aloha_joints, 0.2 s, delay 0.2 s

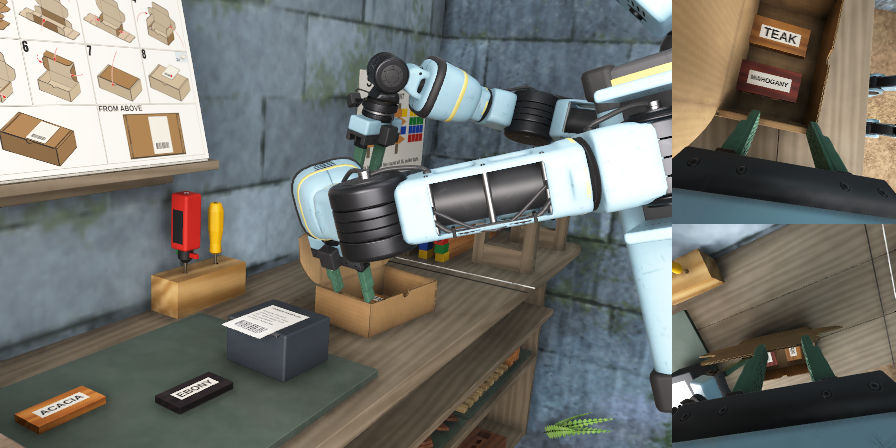R joints 109 3 -71 55 68 -98 52, 638 -39 262, 20 -3 -98, -8 -100 1, 45. L joints 91 33 -80 83 92 -70 -50, 544 115 81, -3 -42 -91, -100 7 0, 62. Torso joints 456. Base. Camera -93 1075 466, 56 -79 -23, -81 -59 6
[1.582, 0.583, -1.403, 1.441, 1.613, -1.214, -0.873, 0.56, 1.905, 0.054, -1.236, 0.952, 1.180, -1.717, 0.913, 0.41, 0.456, 0.000, 0.000, 0.000]

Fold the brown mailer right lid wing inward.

[1.583, 0.581, -1.403, 1.437, 1.613, -1.214, -0.875, 0.56, 1.880, 0.113, -1.270, 1.114, 1.181, -1.712, 1.015, 0.41, 0.455, 0.000, 0.000, 0.000]
